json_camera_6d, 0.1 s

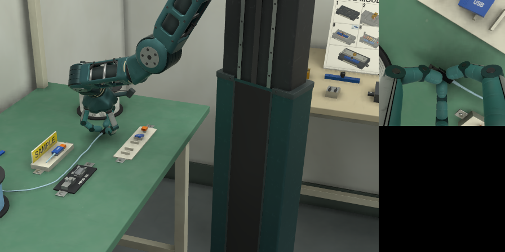R -251 13 1758, 5 79 61, -33 59 -74, 11, tips 0 -9 131, 14 8 137, -14 8 137. Base. Camera 1618, 2 -89 -45
{"arm": {"position": [-0.251, 0.013, 1.758], "rotation": [0.942, 0.162, -0.293, -0.331, 0.589, -0.737], "gripper": 0.011, "thumb": [0.000, -0.009, 0.131], "index": [0.014, 0.008, 0.137], "middle": [-0.014, 0.008, 0.137]}, "base": [0.000, 0.000, 0.000]}

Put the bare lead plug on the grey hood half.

{"arm": {"position": [-0.251, 0.013, 1.757], "rotation": [0.942, 0.161, -0.294, -0.331, 0.589, -0.737], "gripper": 0.000, "thumb": [0.000, -0.010, 0.132], "index": [0.002, 0.001, 0.128], "middle": [-0.001, 0.000, 0.128]}, "base": [0.000, 0.000, 0.000]}
